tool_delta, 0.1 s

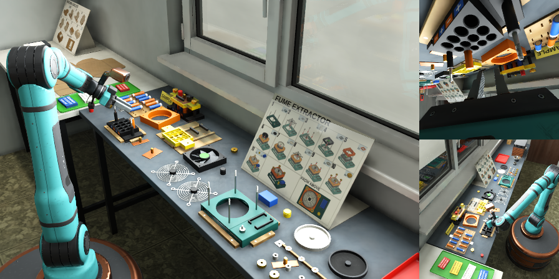R -360 795 1680, 80 59 7, -10 2 99, 23. Base. Camera 894, -1 49 87, 100 2 0

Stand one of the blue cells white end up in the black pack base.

R489569508485549486500 B500500500
